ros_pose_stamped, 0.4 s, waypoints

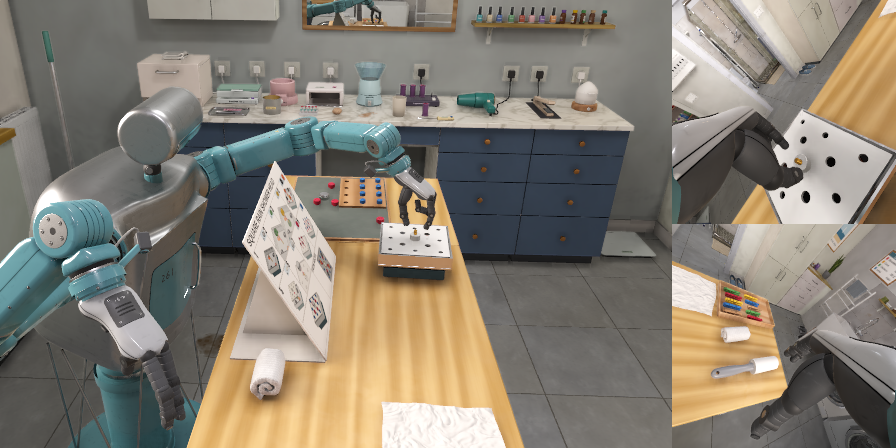R 465 -553 1072, 0 0 -100, 87 -50 0, 96, tips 15 -12 123, 21 106 124, 4 106 125. L 695 274 950, 0 0 -100, -99 12 0, 21, tips 15 -21 124, 15 -71 126, 7 -44 67. Base. Camera 836 -1047 1588, -23 87 -44, 97 26 1
right_pose: {position: {x: 0.4655, y: -0.5526, z: 1.0722}, orientation: {x: 0.866, y: 0.499, z: 0.000, w: 0.000}}
right_gripper: {position: 0.0960}
right_thumb: {thumb_x: 0.0150, thumb_y: -0.0120, thumb_z: 0.1231}
right_index: {index_x: 0.0212, index_y: 0.1056, index_z: 0.1243}
right_middle: {middle_x: 0.0040, middle_y: 0.1063, middle_z: 0.1253}
left_pose: {position: {x: 0.6950, y: 0.2742, z: 0.9499}, orientation: {x: 0.665, y: -0.747, z: 0.002, w: 0.001}}
left_gripper: {position: 0.0212}
left_thumb: {thumb_x: 0.0149, thumb_y: -0.0211, thumb_z: 0.1244}
left_index: {index_x: 0.0151, index_y: -0.0711, index_z: 0.1260}
left_middle: {middle_x: 0.0069, middle_y: -0.0435, middle_z: 0.0674}
base: {forward: 0.0000, left: 0.0000, turn_left: 0.000}

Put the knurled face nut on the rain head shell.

left_pose: {position: {x: 0.6948, y: 0.2734, z: 0.9645}, orientation: {x: 0.665, y: -0.747, z: 0.001, w: 0.001}}
left_gripper: {position: 0.0204}
left_thumb: {thumb_x: 0.0149, thumb_y: -0.0220, thumb_z: 0.1244}
left_index: {index_x: 0.0151, index_y: -0.0715, index_z: 0.1250}
left_middle: {middle_x: 0.0059, middle_y: -0.0435, middle_z: 0.0734}
